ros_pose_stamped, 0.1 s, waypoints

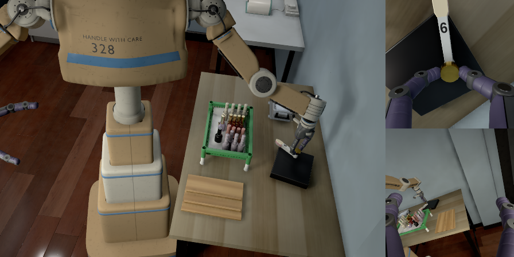R 427 -246 478, 23 97 -7, 87 -24 -43, 126, tips 0 -74 146, 0 74 147. L 176 676 69, 0 1 -100, -48 88 1, 21, tips 0 19 145, 0 -18 146. Base. Camera 1113 33 1123, -71 15 -69, 14 99 7
right_pose: {position: {x: 0.4275, y: -0.2461, z: 0.4781}, orientation: {x: -0.661, y: -0.315, z: -0.427, w: 0.531}}
right_gripper: {position: 0.1261}
right_thumb: {thumb_x: 0.0000, thumb_y: -0.0744, thumb_z: 0.1461}
right_index: {index_x: 0.0000, index_y: 0.0736, index_z: 0.1467}
left_pose: {position: {x: 0.1758, y: 0.6763, z: 0.0694}, orientation: {x: 0.245, y: -0.969, z: -0.003, w: 0.001}}
left_gripper: {position: 0.0209}
left_thumb: {thumb_x: 0.0000, thumb_y: 0.0193, thumb_z: 0.1452}
left_index: {index_x: 0.0000, index_y: -0.0182, index_z: 0.1460}
base: {forward: 0.0000, left: 0.0000, turn_left: 0.000}

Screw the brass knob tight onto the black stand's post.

right_pose: {position: {x: 0.4273, y: -0.2463, z: 0.4780}, orientation: {x: -0.660, y: -0.315, z: -0.428, w: 0.531}}
left_pose: {position: {x: 0.1754, y: 0.6770, z: 0.0700}, orientation: {x: 0.089, y: -0.996, z: -0.003, w: 0.001}}
left_gripper: {position: 0.0059}
left_thumb: {thumb_x: 0.0000, thumb_y: -0.0090, thumb_z: 0.1306}
left_index: {index_x: 0.0000, index_y: 0.0229, index_z: 0.1212}
base: {forward: 0.0003, left: 0.0000, turn_left: 0.000}
